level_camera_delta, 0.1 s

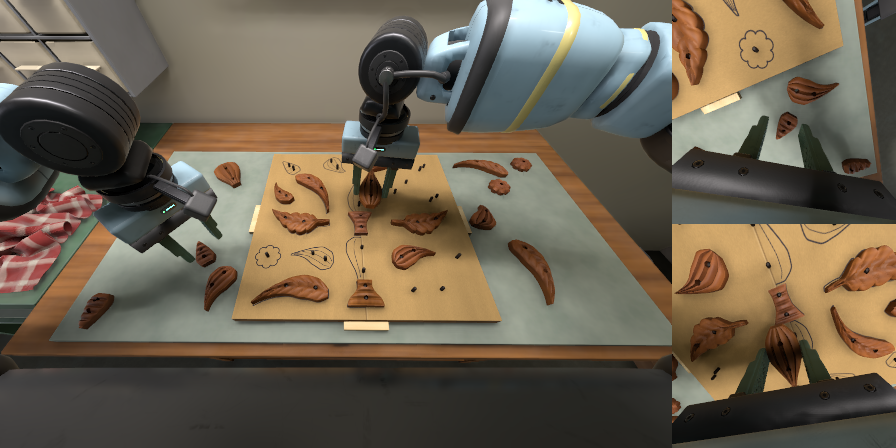R 67 313 301, 0 100 -1, -99 0 15, 43. L -220 316 184, 0 100 0, -58 0 -81, 43. Base. Head 0 55. Camera 385, 0 82 57, 100 0 0

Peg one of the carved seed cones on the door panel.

R483505509501491500491 L484510500500507500500 B500500500
